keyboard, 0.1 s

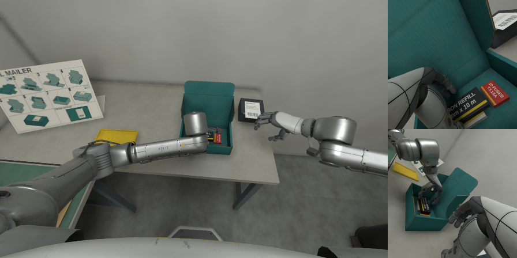R 286 556 392, -25 94 23, -69 -34 64, 54, tips 13 16 134, 25 86 135, 7 86 135, -11 86 132. L 30 651 463, 0 100 0, -7 1 -100, 60, tips 12 -13 134, 26 -89 136, 6 -89 135, -11 -43 71. Base. Head 3 53. Camera 709, 0 80 59, 100 0 0

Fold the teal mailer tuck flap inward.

R> x1 L> a3 r20 s12 x1
